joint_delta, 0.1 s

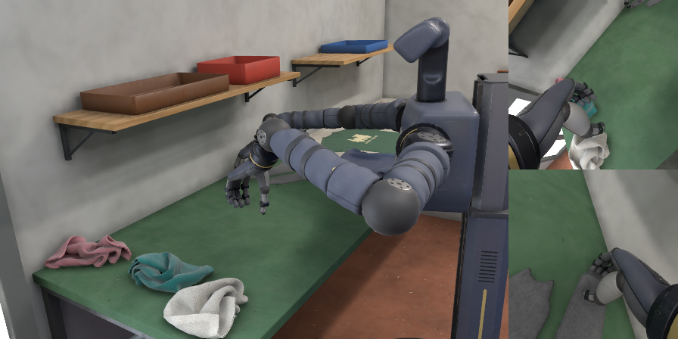R joints 72 50 -73 50 104 -56 -44, 676 -412 16, 1 1 -100, 82 57 1, 40, tips 15 20 124, 21 74 125, 4 76 125, -12 74 121, -28 76 109. L joints 101 80 -85 121 96 -66 7, 458 289 193, 0 0 -100, -82 58 0, 52, tips 15 -13 124, 21 -80 125, 4 -80 125, -13 -81 122, -27 -83 109. Torso joints 604. Base. Camera 149 1322 647, 27 -91 -32, -96 -26 -5

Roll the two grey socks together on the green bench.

R493504502503503504496460t505543483i499477494m500487497r500496500l500496500 L500500500500500499500501t500500500i500500500m500501500r500500500l500500500 B500500500
